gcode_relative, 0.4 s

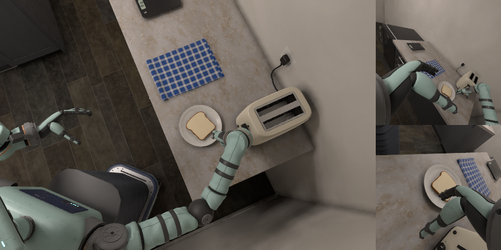R 499 -458 86, -14 -30 -95, 38 87 -33, 81, tips 13 -10 103, 18 89 104, 3 90 105. L 333 -35 424, 14 -92 -35, -93 -25 27, 81, tips 13 10 103, 18 -89 104, 3 -89 105. Camera 314 -378 1114, 20 8 -98, 37 -93 0

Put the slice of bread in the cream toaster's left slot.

T1 G91 G1 X3.1 Y3.0 Z-34.7 A2.9 B-1.3 C-0.1 S80.6
